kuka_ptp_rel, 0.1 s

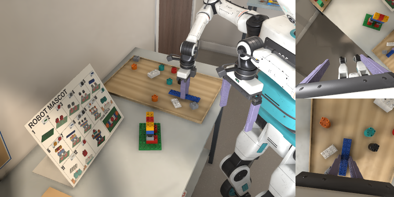R joints 70 91 -95 128 -106 70 91, 290 -388 23, 0 0 -100, -78 -62 0, 31. L joints 109 25 -85 108 111 -97 85, 368 60 277, 0 0 -100, 0 -100 0, 128. Torso joints 352. Base. Camera 977 673 1001, -32 -71 -63, -91 42 0

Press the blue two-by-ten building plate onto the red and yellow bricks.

R: PTP_REL {A1 1.07, A2 0.73, A3 1.65, A4 0.95, A5 1.72, A6 2.12, A7 0.21}
R: GRIP(20.8)
